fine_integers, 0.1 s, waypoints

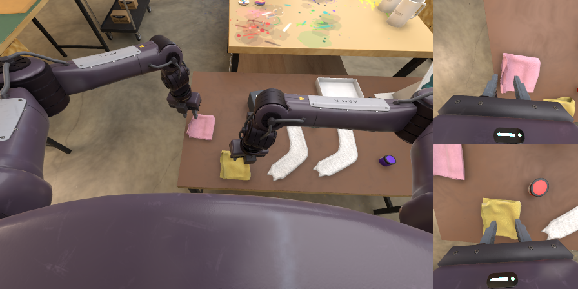R 369 -76 68, 11 8 -99, 13 -99 -7, 40. L 543 131 69, 5 -8 -100, -16 -98 7, 35. Base. Camera 119 3 658, 45 2 -89, 5 -100 0
36859,-7567,6841,-30548,-1906,-1808,4004,54311,13127,6895,30528,-2445,848,3527,0,0,0

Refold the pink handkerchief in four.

35871,-9520,6285,-30713,-1612,-1444,4004,54029,13208,6341,30732,-2422,722,3527,11,-2,-4
